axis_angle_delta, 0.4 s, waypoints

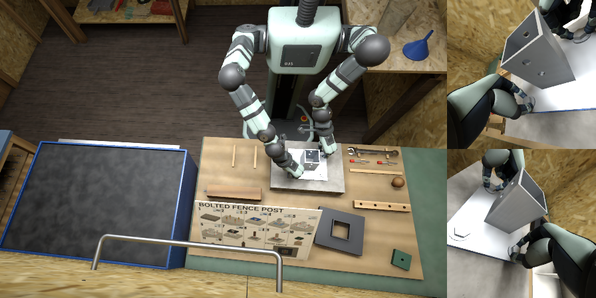R 552 5 94, 0 0 -100, 41 91 0, 4, tips 11 27 104, 13 51 104, 5 36 57, -8 34 51. L 458 125 93, 0 0 -100, -84 -54 0, 4, tips 12 -27 104, 13 -51 104, 6 -37 56, -8 -35 50. Base. Camera 889 -161 1136, -38 -12 -92, -10 99 -9

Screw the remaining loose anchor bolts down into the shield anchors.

right position: 0.0 0.0 0.0; rotation: 0.00 -0.02 -1.00 45.0; gripper: 0.0; thumb: 0.2 1.5 -0.5; index: 0.2 -1.4 -0.5; middle: 0.0 0.0 -0.4; ring: 0.0 0.1 -0.3
left position: 0.1 0.1 0.0; rotation: 0.00 -0.01 -1.00 44.9; gripper: 0.0; thumb: 0.2 -1.4 -0.5; index: 0.2 1.2 -0.4; middle: 0.0 -0.1 -0.3; ring: 0.0 -0.1 -0.3
base: 0.0 0.0 0.0
